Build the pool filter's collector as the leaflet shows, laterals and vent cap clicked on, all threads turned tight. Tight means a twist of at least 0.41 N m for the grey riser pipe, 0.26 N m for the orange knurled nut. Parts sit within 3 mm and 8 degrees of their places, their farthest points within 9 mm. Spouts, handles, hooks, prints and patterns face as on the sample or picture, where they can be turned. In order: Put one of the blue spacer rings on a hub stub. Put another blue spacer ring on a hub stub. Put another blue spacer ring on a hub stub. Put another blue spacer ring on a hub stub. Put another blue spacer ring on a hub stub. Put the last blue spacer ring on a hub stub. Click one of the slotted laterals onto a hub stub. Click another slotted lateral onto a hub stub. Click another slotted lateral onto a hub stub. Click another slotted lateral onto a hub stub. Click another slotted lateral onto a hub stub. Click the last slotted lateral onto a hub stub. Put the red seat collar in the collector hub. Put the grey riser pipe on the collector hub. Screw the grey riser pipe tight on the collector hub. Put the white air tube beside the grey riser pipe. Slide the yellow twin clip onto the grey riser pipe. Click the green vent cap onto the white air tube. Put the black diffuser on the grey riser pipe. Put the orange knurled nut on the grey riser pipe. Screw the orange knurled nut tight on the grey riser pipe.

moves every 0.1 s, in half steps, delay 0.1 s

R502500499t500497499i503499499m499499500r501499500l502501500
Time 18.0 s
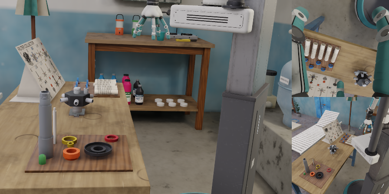C516 R512543688500600500452500412158t500410647i585472647m553573647r447573647l415472647e549401634

Rt500483490i515495492m496495501r504495501l506502501
Rt500475483i516495491m488483505r512483505l520506505
Rt500476482i514495491m488483505r512483505l520506505
Ri512496491m488483504r512483504l520507504
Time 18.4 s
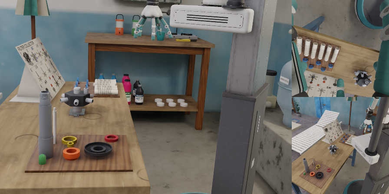C516 R512543688500600500452500412158t500391635i598468640m546563650r454563650l426476650e549401634

Rt500494495i512496491m488483502r512483502l520507502
Ri509497493m488483501r512483501l520507501
Ri505499495m488483499r512483499l520506499
Rm488484498r512483498l519506498
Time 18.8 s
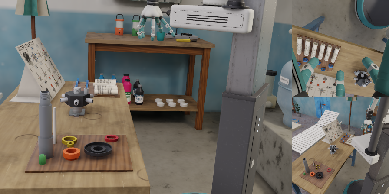C516 R512543688500600500452500412135t500381627i611464631m532543653r468543653l450484653e548401634

Rm491488497r512484496l514505497
Rm493491497r512484495l510504497
Rm495493496r512484494l507502496
Rr511485493l505502497
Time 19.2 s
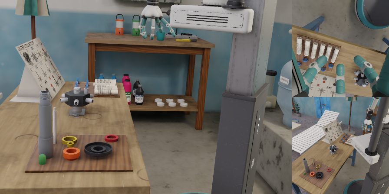C516 R512543688500600500452500412107t500381627i611464630m521529649r483524648l467489649e549401634

Rm498497498r511485491
Rr510486490
R504498498r510487489
Rr509488488l501500500
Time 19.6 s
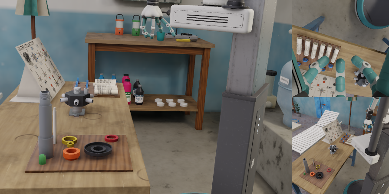C516 R512543688500600500452500412089t500381627i610464630m518525647r495506638l470491647e549401634

Rr508488487
R504500498r508489487
Rr507490486
Rr507491485
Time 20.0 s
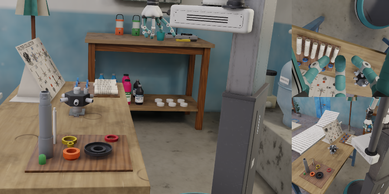C516 R512543688500600500452500412090t500381627i610464630m518525647r505493623l471491647e549401634

Rr506492485
R502506499r505494485e494512506
R502516499r503496488e494522506
R502528499r501498491e496534505
